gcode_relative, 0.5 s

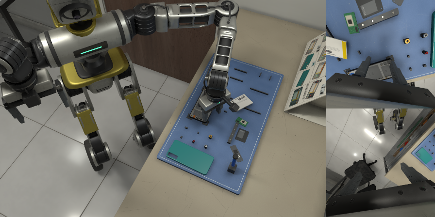R 359 -183 381, 0 0 -100, 0 100 0, 110. L 383 344 44, 0 0 -100, 13 -99 0, 54. Base. Camera 910 -45 1059, -52 19 -83, 40 92 -4

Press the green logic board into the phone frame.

T2 G91 G1 X29.6 Y45.0 Z0.1 A0.1 B-0.1 C50.1 S54.0
